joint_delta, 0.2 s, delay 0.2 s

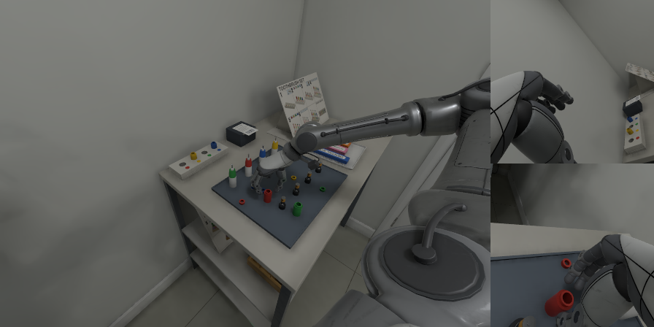R joints 64 99 -80 126 109 -33 -29, 500 -376 64, 0 0 -100, 53 85 0, 40, tips 14 23 134, 25 78 136, 6 79 135, -11 44 71. L joints 42 31 23 133 80 -93 4, 561 225 369, 42 -51 -75, -44 61 -66, 104, tips 9 10 133, 25 -112 135, 6 -113 135, -11 -113 131. Torso joints 676. Base. Head -32 37. Camera 128 -47 549, 67 -42 -61, -53 -85 0

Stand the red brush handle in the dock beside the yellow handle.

R488492493499482515504501t500500500i500500500m500499500r500500500 Lt500500500i500500500m500500500 B500500500 E500500
